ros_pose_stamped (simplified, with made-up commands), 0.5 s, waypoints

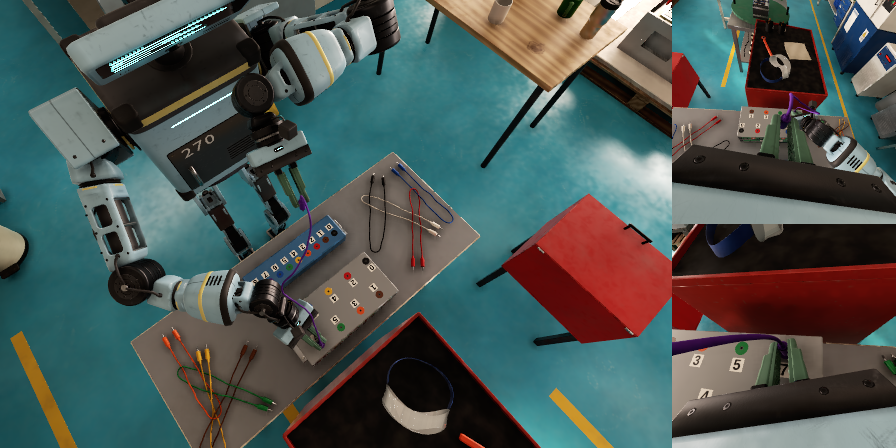R 656 -106 148, 71 19 -68, 27 -96 2, 11. L 446 23 511, 78 -13 -62, -17 -99 0, 11. Base. Camera 734 -133 1149, -29 26 -92, 63 77 2
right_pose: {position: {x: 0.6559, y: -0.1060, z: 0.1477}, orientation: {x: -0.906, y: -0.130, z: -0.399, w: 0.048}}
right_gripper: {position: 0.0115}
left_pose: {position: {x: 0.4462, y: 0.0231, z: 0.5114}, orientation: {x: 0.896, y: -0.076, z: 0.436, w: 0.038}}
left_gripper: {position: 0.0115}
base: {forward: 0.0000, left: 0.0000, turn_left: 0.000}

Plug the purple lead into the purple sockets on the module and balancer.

right_pose: {position: {x: 0.6522, y: -0.1068, z: 0.1546}, orientation: {x: -0.908, y: -0.129, z: -0.396, w: 0.049}}
right_gripper: {position: 0.0265}
left_pose: {position: {x: 0.4446, y: 0.0175, z: 0.5101}, orientation: {x: 0.896, y: -0.076, z: 0.436, w: 0.038}}
left_gripper: {position: 0.0000}
base: {forward: 0.0001, left: 0.0000, turn_left: 0.000}
